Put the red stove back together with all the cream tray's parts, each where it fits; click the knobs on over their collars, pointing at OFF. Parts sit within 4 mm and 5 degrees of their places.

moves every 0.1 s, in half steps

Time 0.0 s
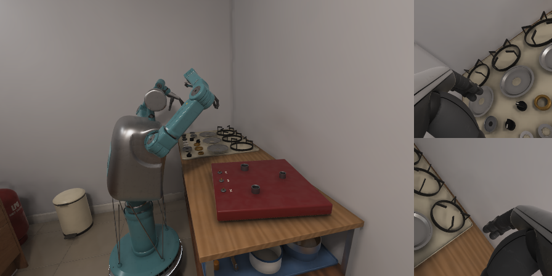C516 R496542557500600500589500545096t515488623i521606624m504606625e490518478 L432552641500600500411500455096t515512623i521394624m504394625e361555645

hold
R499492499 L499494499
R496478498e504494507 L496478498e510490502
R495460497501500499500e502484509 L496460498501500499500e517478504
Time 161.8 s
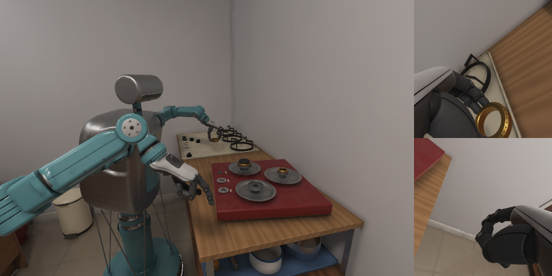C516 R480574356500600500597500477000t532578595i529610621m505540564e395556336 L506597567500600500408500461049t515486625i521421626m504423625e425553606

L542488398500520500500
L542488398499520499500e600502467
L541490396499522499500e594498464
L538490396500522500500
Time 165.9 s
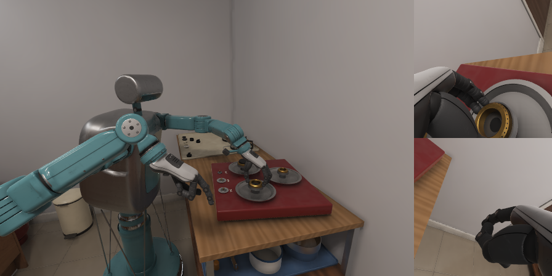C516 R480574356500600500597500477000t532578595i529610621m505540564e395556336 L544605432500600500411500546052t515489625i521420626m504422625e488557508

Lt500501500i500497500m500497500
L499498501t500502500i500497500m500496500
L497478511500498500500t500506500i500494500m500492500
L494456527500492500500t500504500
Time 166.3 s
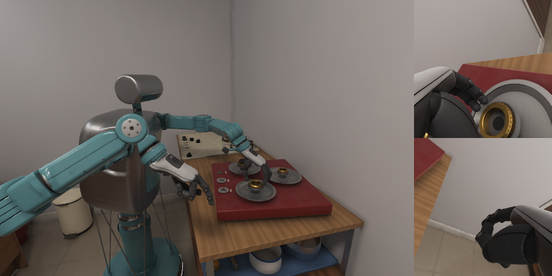C516 R480574356500600500597500477000t532578595i529610621m505540564e395556336 L543602433500600500411500545062t515492625i521415626m504416625e489556510

L487458560500482500500m500496500e516470560
L481472590500472500500e518474589
L477484606501468501500
L474488609501468501500
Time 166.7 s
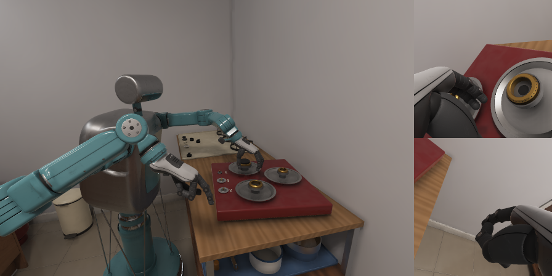C516 R480574357500600500597500477000t532578595i529610621m505540564e395557336 L539596452501600500403501526065t515493625i521413626m504413625e492551526

L473490608501468501500
L473494608501466501500e494492583
L473496608501466501500e488490583
L471498606501466501500e484492581
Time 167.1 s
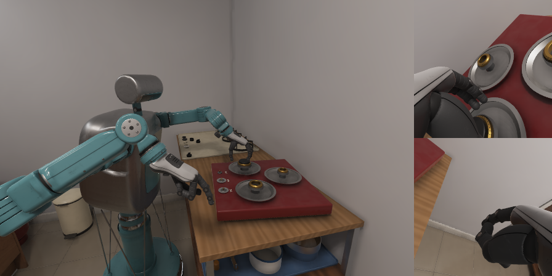C516 R480574356500600500597500477000t532578595i529610621m505540564e395556336 L532594475501600500400501502065t515493625i521413626m504413625e490550545

L470500607501466501500e480496577
L470500607501468501500e476500575
L467500607500468503500e470500578
L466502606500466503500e468502572
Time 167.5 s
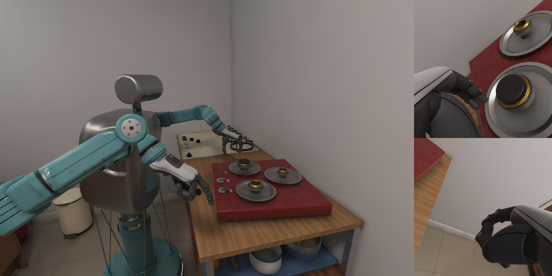C516 R480574356500600500597500477000t532578595i529610621m505540564e395556336 L525594498501600499402500478065t515493625i521413626m504413625e485550562

L466502606501466501500e464502570
L466504606501466501500e458502570
L466504606501466501500
L463504606503466503500
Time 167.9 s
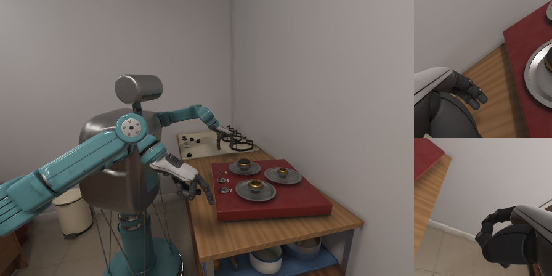C516 R480574356500600500597500477000t532578595i529610621m505540564e395556336 L518595520501600500411500455065t515493625i521413626m504413625e475550578

L463506606501466501500
L462506604501468501500
L460506603501468501500
L460506603501466501500e429498553
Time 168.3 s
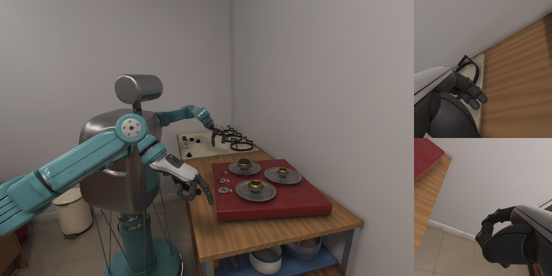C516 R480574356500600500597500477000t532578595i529610621m505540564e395556336 L509596543500600500425500434065t515493625i521413626m504413625e461552591

L460506603501466501500
L459506601501466501500
L459508601501468501500
L459508601500468500500
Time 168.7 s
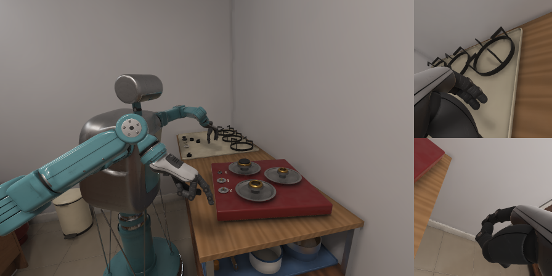C516 R480574356500600500597500477000t532578595i529610621m505540564e395556336 L500598565500600500443500418065t515493625i521413626m504413625e444553601

L456508601500468500500
L455508599501466501500
L455508599501466501500
L455508599501468499500
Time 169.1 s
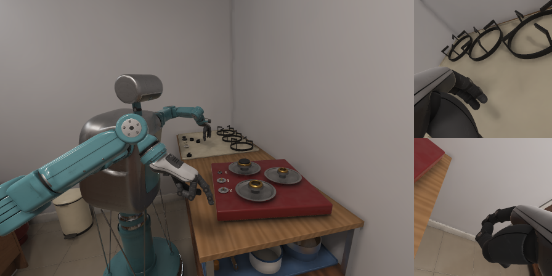C516 R480574356500600500597500477000t532578595i529610621m505540564e395556336 L490599586500600500465500406065t515493625i521413626m504413625e425554606

L452510599501468499500e422506506
L452510599500466500500e426508502
L454512598500466500500
L452512597501468501500
